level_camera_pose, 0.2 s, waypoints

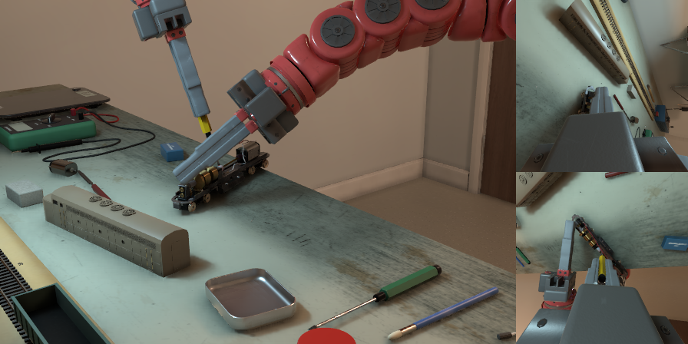R -79 184 802, 29 95 -14, -24 21 95, 10. L -90 240 712, -77 57 -27, -61 -78 11, 0. Camera 1140, -1 32 95, 100 3 0
R480546451529595486476521595010 L477560428423557473439422511000

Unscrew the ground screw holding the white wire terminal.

R481547451529595486480520596001 L477560428423558473438422510000
